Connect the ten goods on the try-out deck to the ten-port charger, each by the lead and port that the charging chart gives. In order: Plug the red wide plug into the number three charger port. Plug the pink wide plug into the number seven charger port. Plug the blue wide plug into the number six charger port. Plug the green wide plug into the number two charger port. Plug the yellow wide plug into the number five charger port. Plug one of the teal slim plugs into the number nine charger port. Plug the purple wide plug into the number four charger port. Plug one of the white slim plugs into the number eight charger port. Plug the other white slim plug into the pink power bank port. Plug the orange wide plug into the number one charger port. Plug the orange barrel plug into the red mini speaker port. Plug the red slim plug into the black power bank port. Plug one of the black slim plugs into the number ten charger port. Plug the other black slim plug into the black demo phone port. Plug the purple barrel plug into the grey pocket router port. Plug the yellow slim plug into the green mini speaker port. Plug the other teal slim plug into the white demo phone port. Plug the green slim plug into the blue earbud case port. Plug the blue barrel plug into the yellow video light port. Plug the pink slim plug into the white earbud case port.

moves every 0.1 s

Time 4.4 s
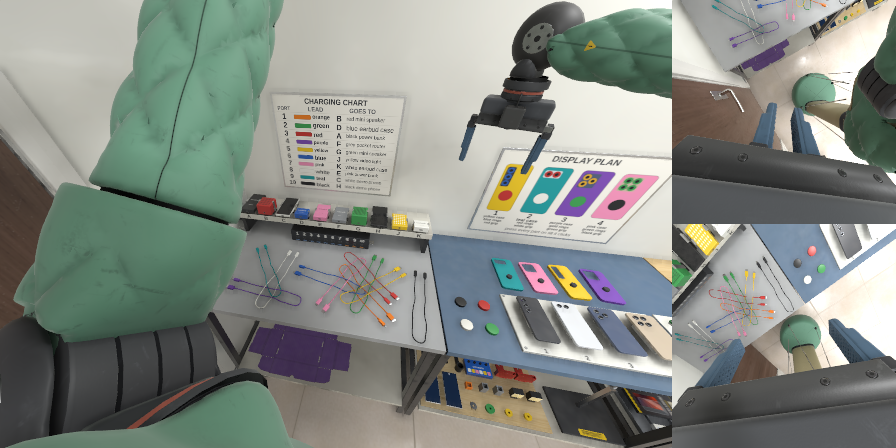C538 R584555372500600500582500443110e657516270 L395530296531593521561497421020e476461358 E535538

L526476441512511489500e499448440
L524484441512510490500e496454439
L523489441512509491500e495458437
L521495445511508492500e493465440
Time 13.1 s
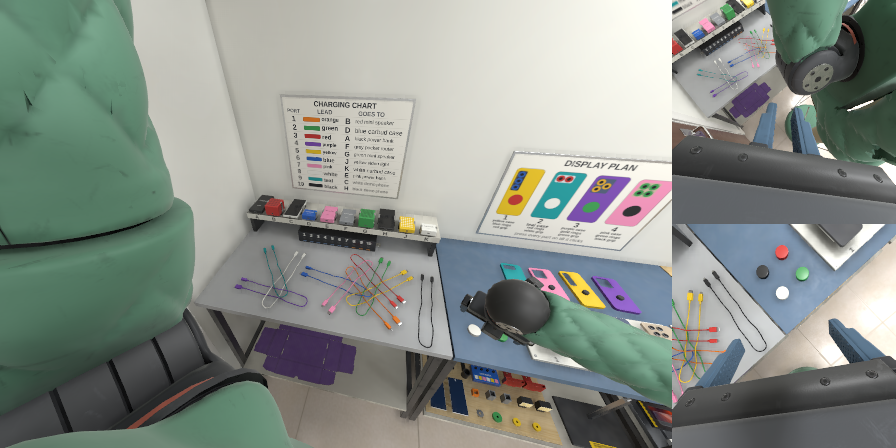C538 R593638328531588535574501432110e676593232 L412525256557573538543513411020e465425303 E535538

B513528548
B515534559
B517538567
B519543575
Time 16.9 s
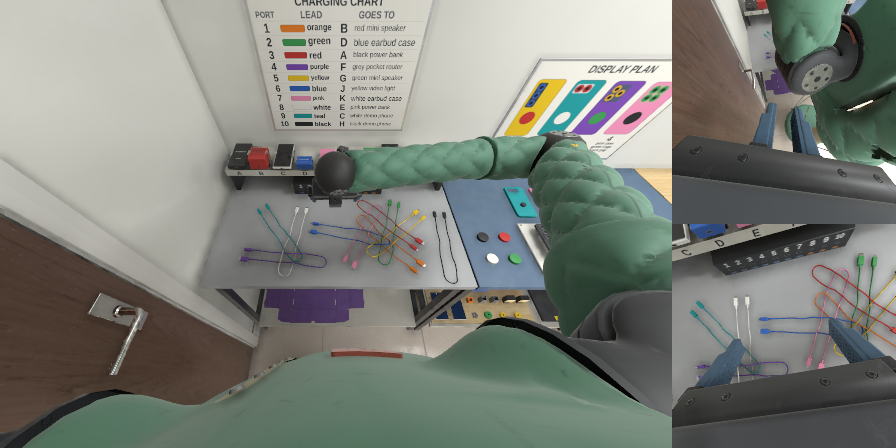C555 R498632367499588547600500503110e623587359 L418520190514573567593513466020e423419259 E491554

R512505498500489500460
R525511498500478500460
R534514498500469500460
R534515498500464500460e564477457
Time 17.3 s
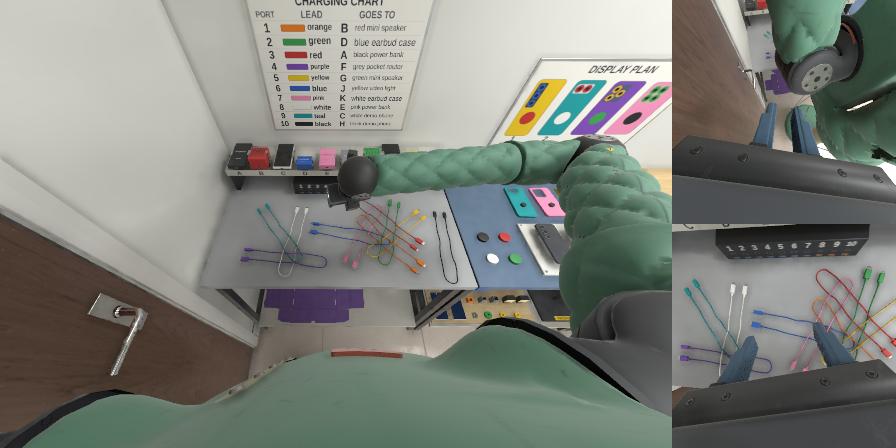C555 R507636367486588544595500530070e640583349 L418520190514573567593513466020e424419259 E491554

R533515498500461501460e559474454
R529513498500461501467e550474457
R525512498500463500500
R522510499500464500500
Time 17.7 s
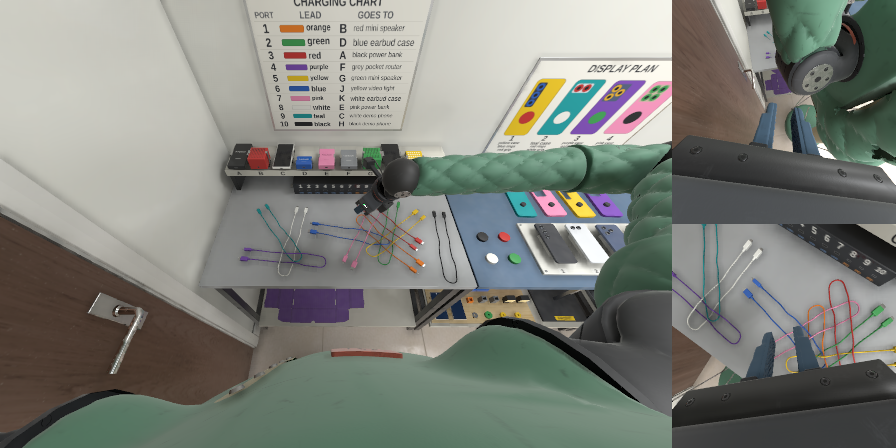C554 R519643367464588530564500577025e660572332 L418520190514573567593513466020e422419260 E491554

R521509500500465500500
R520509498500467500500
R520508498500467500500
R519508498500467500500
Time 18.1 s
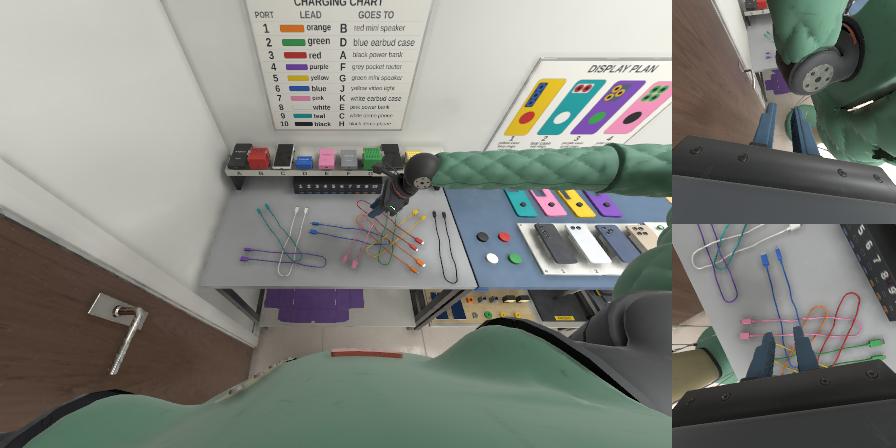C554 R528647367454588509519500598025e668566323 L418520190514573567593513466020e422419260 E491554

R518508499500467500500
R519509498500466500500e499495502
R520509498500463500500
R521509498500461500500
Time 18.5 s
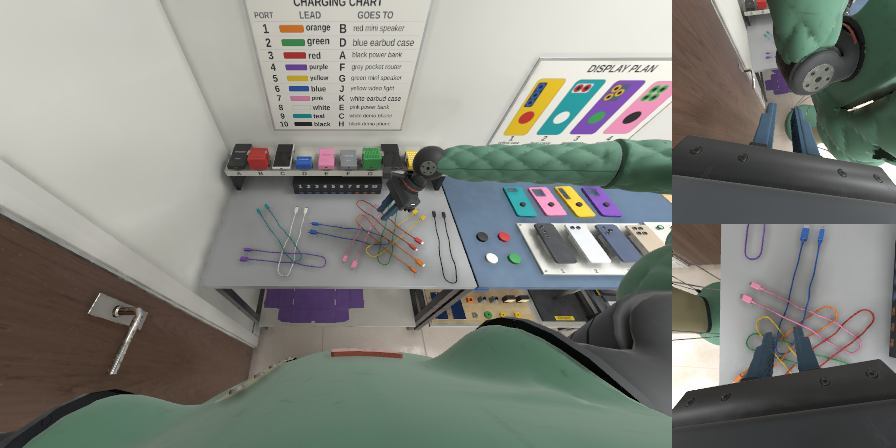C554 R537651367455588486470500595025e669564322 L418520190514573567593513466020e422419260 E491554

R522510498500460500500
R522510498500461500500
R522510498500460499500e487504517
R523510497501460499500e486501518
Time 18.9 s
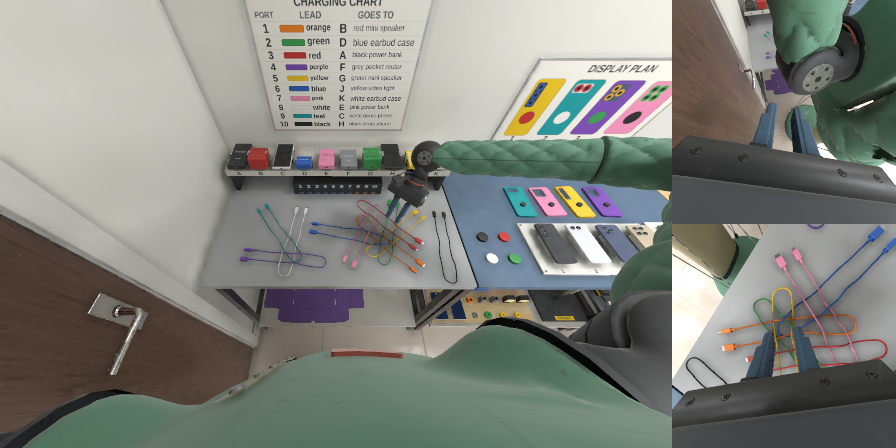C555 R546656366470588463422500563025e665566327 L418520190514573567593513466020e422419260 E491554

R523510498501460500500e487500517
R524511498500461500500
R525511498500461499500
R527512498500461499500
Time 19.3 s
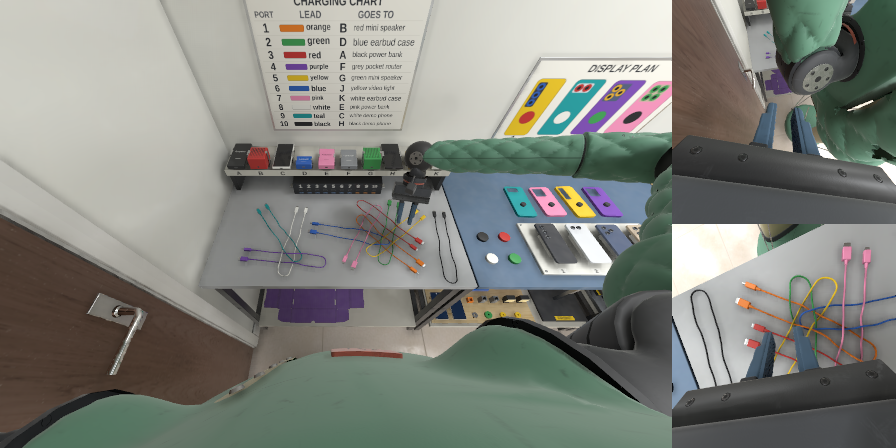C555 R557661366495588453401499510025e661567332 L418520190514573567593513466020e422419260 E491554

R527513498501461499500e489501512
R529516498501461500500e493500508
R529517498501463500500e496502504
R523520498500469499500e495505505
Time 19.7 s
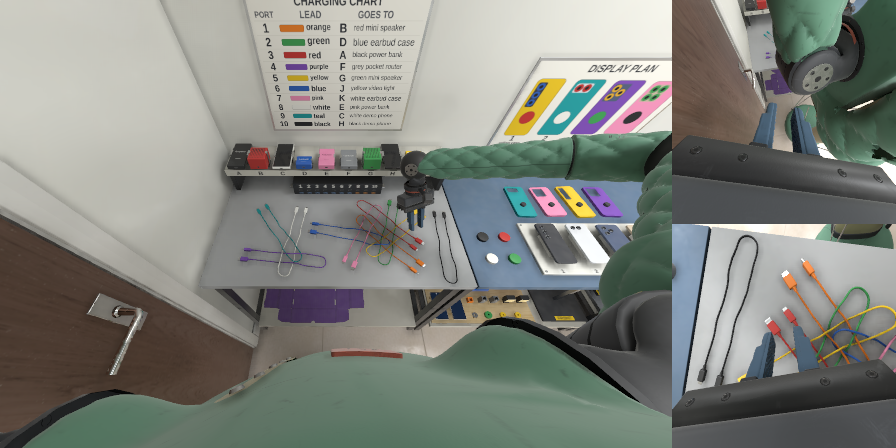C555 R570669365520588458411499455025e659567334 L418520190514573567593513466020e422419259 E491554

R515520499500476499500e493505507
R508514499500485499500
hold
hold
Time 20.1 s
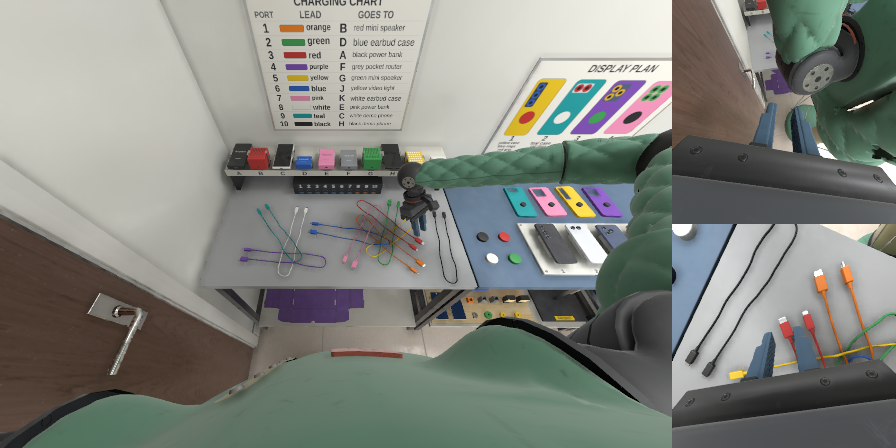C555 R574675366530588463424500435025e657568336 L418520190514573567593513466020e422419260 E491554

hold
R500506495501494500500
R501515493501488501500
R501519493501487501500
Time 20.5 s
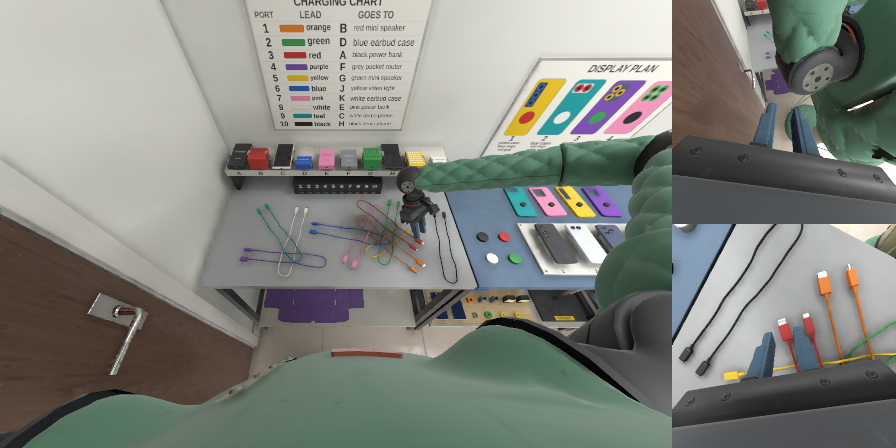C555 R574678364533588467429500429025e657570336 L418520190514573567593513466020e422419260 E491554

R501517496501490500500
R500513498
R499510499
R499505499
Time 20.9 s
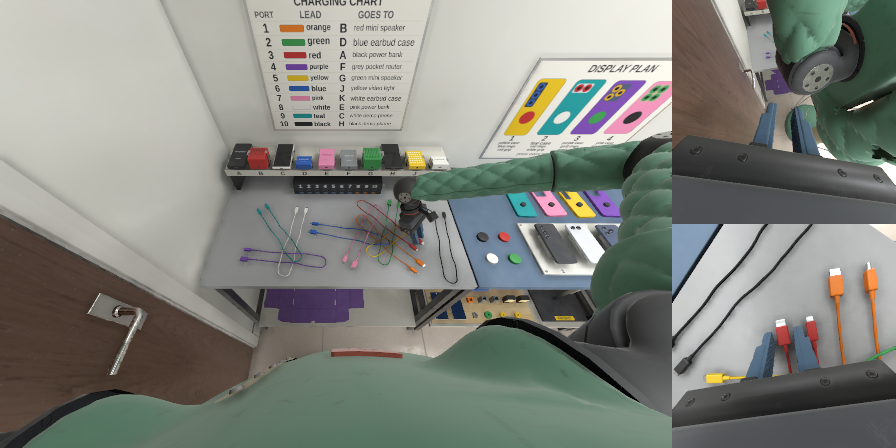C555 R575685363536589470436500423025e655573337 L418520190514573567593513466020e422419260 E491554

hold
hold
R499498499500500500475
hold
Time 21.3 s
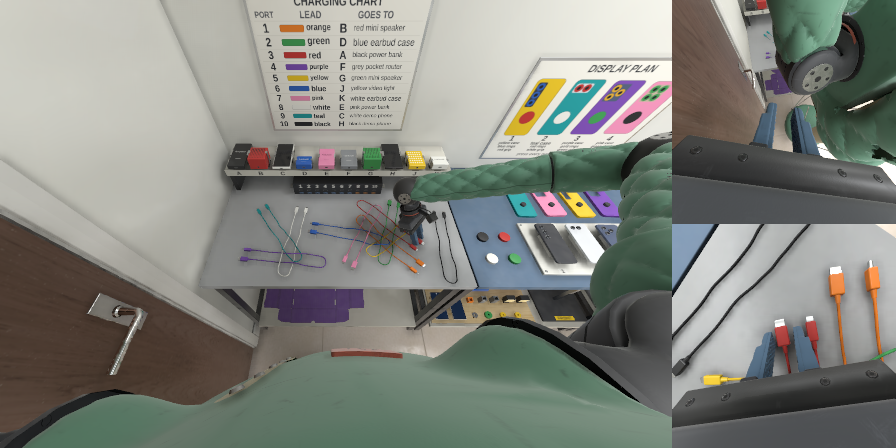C555 R575685363536589470436500423025e655573337 L418520190514573567593513466020e422419260 E491554

hold
hold
hold
R500498499
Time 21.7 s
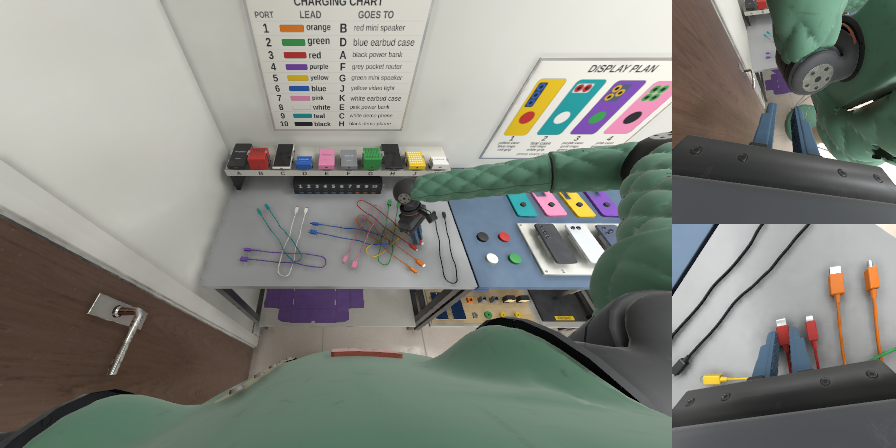C555 R575685363536589470436500423015e655573337 L418520190514573567593513466020e422419260 E491554

hold
hold
hold
R498480500
R494462502501501500500
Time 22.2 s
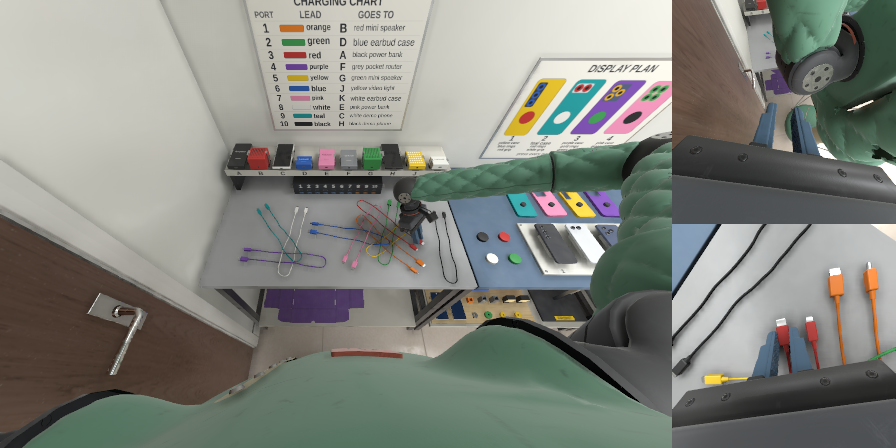C555 R575683363536589470436500423015e656572337 L418520190514573567593513466020e422419259 E491554

R480448507501509501500e500482504
R466446512501519501500e490485513
R454447519502529501500e486488517
R448453522502536502500e485492517
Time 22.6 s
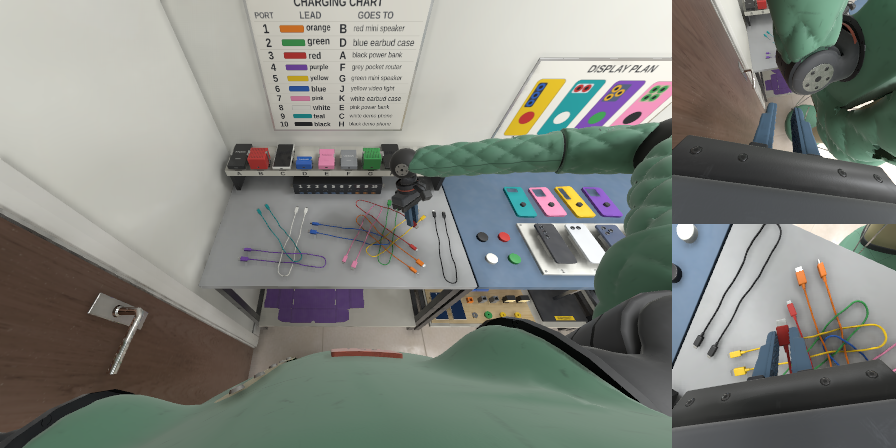C554 R562661369526590465419501442015e654565340 L418520190514573567593513466020e422419260 E491554

R449458521503539502500e487494514
R454463519503538501500e489493512
R456465517503539501500
R457466516504539501500
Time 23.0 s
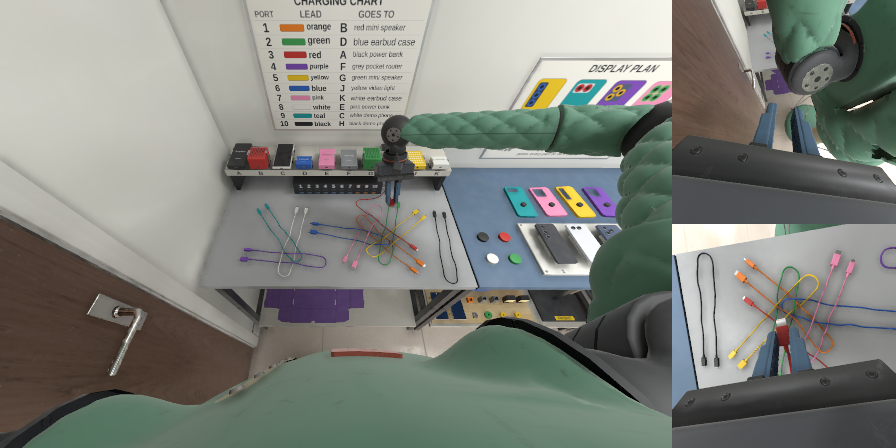C555 R542645377503592461400501495015e650562344 L418519190514573567593513466020e423419259 E491554

R459468516504539500500
R461469515504539499500e491491509
R463470515503539499500e491488509
R463468515503539499500
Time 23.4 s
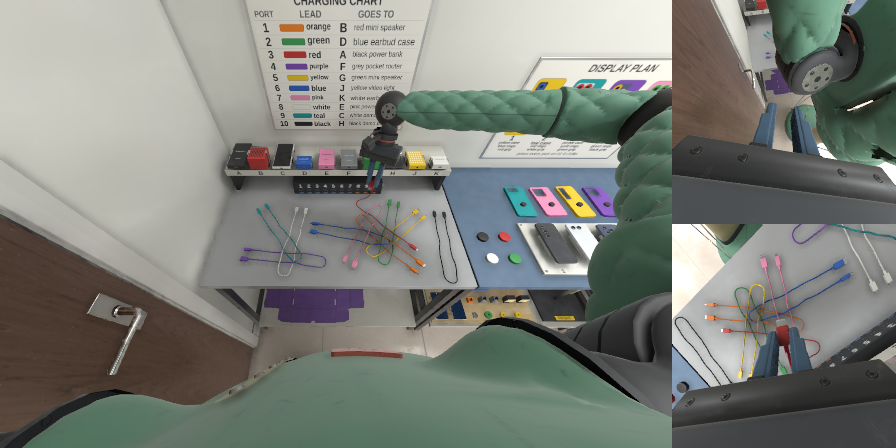C555 R525632385483594470414501551015e646558348 L418519190514573567593513466020e423419259 E491554

R466466513503539498500
R469464512503539497500
R472459510502540497500e489479510
R475457508502539497500
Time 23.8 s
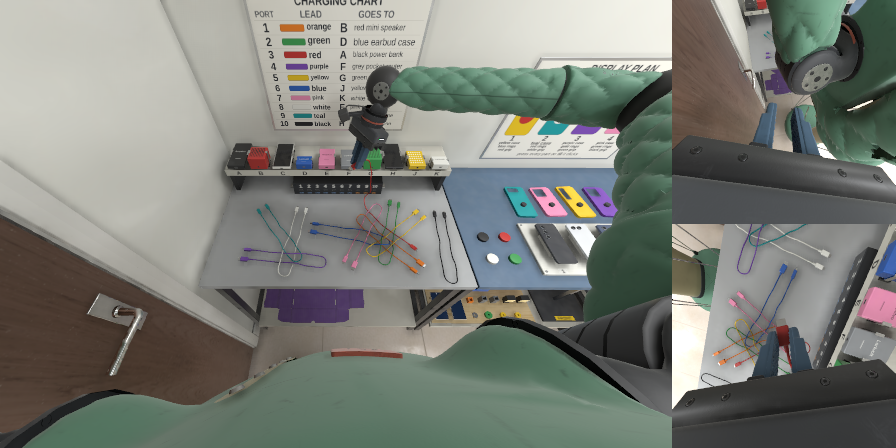C555 R512617390474596487456501590015e643551351 L418519189514573567593513466020e423419259 E491554

R479453506501539497500
R483450505501539496500
R487448503500539496500e487470508
R489445501499539496500e485466508
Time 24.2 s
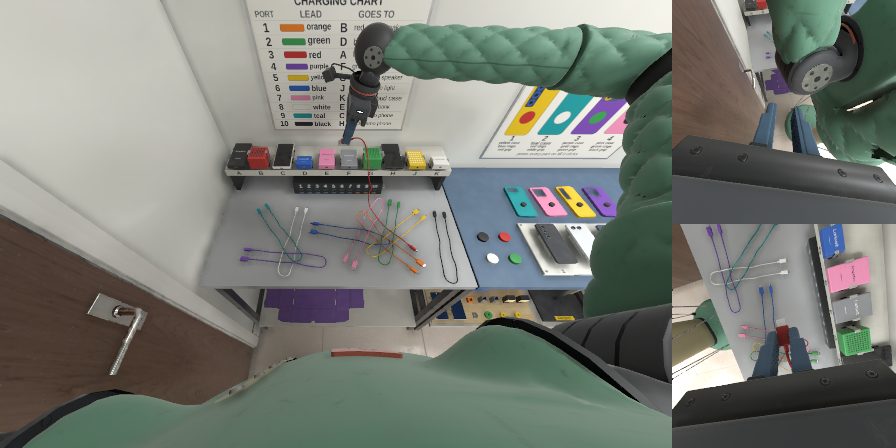C555 R505597393476597503512500599015e638539354 L418519190514573567593513466020e423419259 E491554

R490440501499539497500e483463507
R490438501498538497500e480461507
R489431501498539497500e476457507
R489428501498536497500e474457506
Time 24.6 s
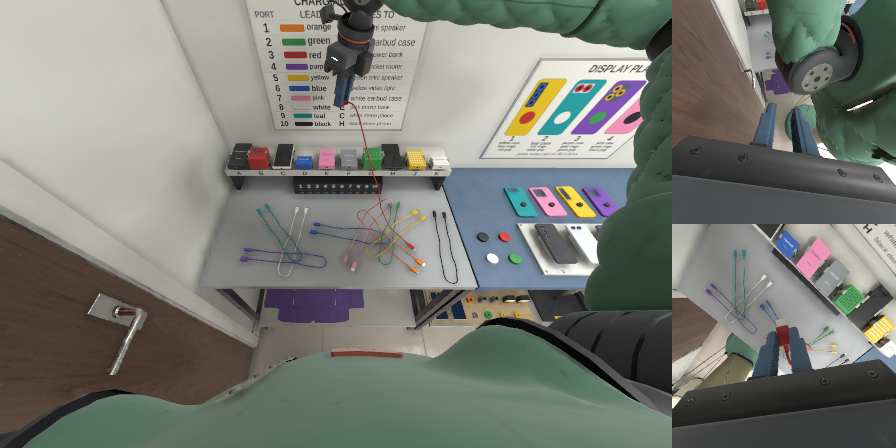C555 R501570394485598512564501577015e631522356 L418520190514573567593513466020e423419259 E491554

R489431501498528498500e475461504
R490438501498518499500e478466502
R492447500499509499500e482475502
R494460500e487484502
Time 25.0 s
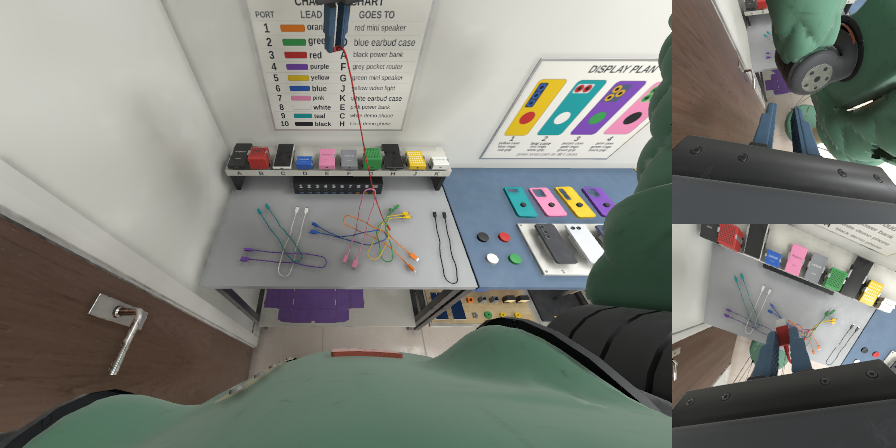C555 R498544395491599513584500554015e623507357 L418520190514573567593513466020e423419259 E491554

R496478500
R499491499
hold
R500499499500501500500
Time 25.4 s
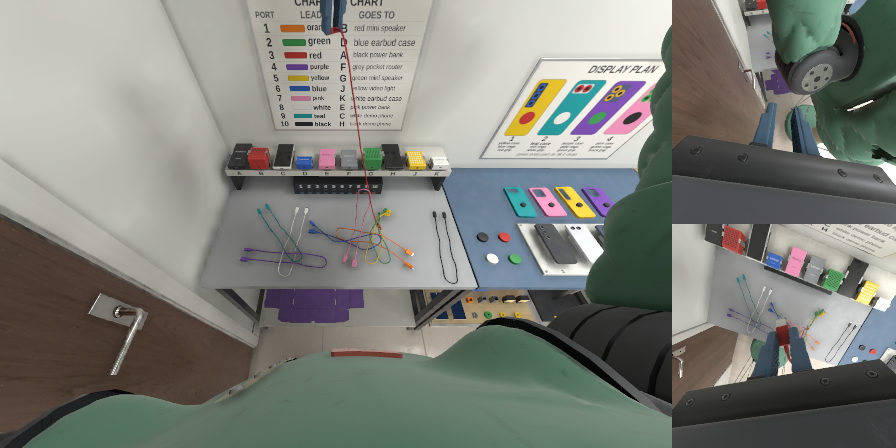C555 R497539395491599513584500554015e622504356 L418520190514573567593513466020e423419259 E491554

hold
hold
hold
hold
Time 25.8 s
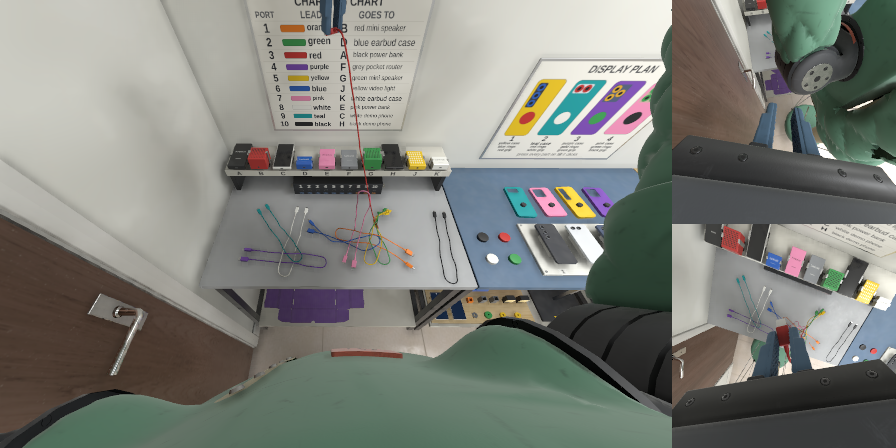C555 R497539395491599513584500554015e621504356 L418520189514573567593513466020e423419259 E491554

hold
hold
hold
hold
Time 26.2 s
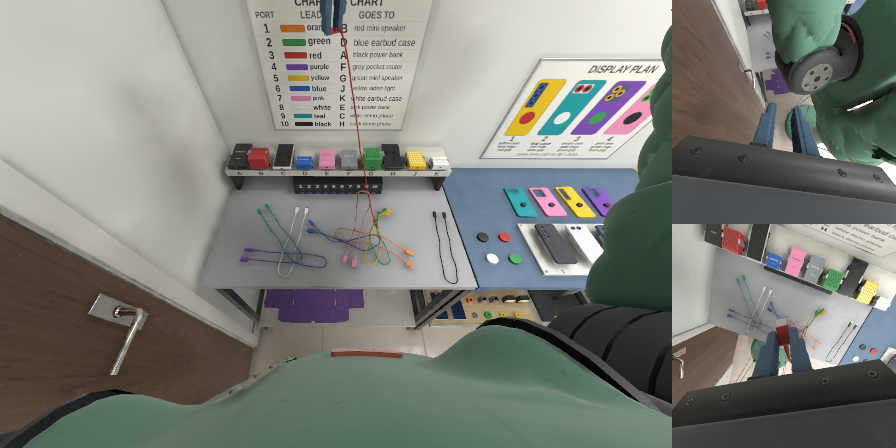C555 R497539395491599513584500554015e621504357 L418520190514573567593513466020e423419259 E491554

hold
hold
hold
hold
